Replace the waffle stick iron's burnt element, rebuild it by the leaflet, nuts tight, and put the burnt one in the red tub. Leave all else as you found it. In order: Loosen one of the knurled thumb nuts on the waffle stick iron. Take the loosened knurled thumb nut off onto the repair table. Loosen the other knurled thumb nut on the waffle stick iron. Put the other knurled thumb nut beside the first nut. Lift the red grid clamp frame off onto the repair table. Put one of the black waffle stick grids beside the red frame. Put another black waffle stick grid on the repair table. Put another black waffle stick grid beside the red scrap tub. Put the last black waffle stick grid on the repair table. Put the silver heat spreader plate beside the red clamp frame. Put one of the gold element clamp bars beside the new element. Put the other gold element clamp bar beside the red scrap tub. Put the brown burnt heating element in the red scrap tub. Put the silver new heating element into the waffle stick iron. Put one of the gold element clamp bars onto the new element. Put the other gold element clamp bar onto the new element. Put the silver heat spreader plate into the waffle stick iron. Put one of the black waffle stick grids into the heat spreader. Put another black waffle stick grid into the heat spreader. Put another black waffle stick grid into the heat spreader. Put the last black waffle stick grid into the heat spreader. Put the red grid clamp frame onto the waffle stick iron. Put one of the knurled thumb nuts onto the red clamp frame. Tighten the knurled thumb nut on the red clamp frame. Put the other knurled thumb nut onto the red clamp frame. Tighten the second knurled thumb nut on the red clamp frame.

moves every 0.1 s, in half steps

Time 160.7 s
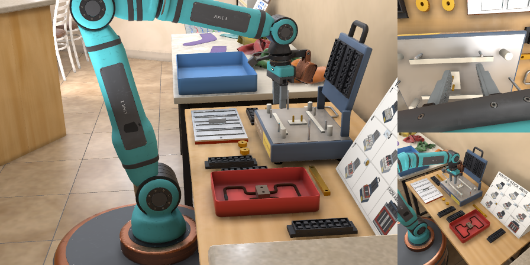C520 R559626653500600499469501595044

R554516639502410500500
R554516640502410501500
R559518638502410501500
R561520636503410500500
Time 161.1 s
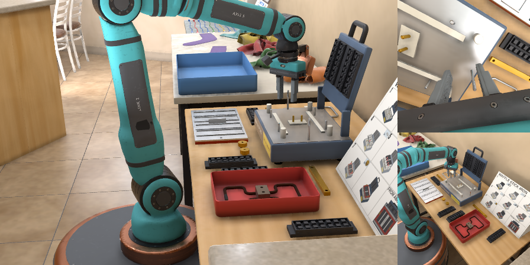C520 R568629676500600499427501568044

R566524634503410500500
R569526629503410500500
R574530626503412501500
R579532620503416501500
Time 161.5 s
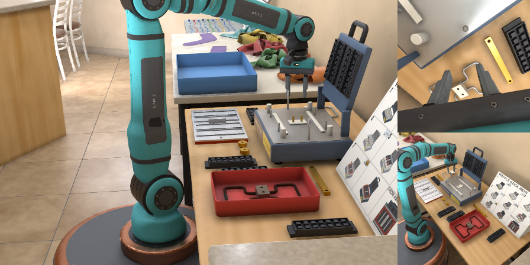C520 R580633697500600499403500524044

R583540612502434499500
R583548599502458500500
R568552573
R547548543
